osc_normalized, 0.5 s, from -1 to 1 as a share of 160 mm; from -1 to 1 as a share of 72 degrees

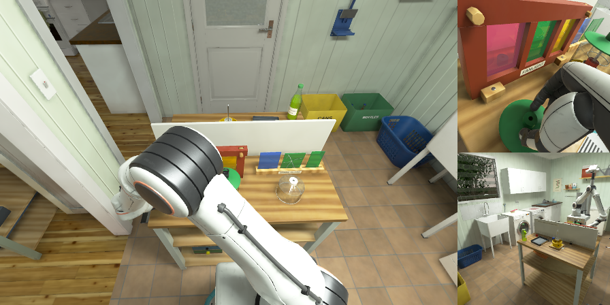R 476 365 35, 26 14 -96, 49 -87 0, 22, tips 21 36 177, 21 97 178, 9 62 105, -14 57 94, -30 56 85. Base. Camera 20 156 827, 67 -3 -74, -4 -100 0

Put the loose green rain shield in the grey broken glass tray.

[0.000, 0.000, 0.000, 0.000, 0.000, 0.000, 0.84, 0.001, 0.047, 0.000, 0.004, -0.045, 0.001, 0.000, 0.000, 0.000, 0.000, 0.000, 0.000, 0.000, 0.000, 0.000, 0.000, 0.000, 0.000]
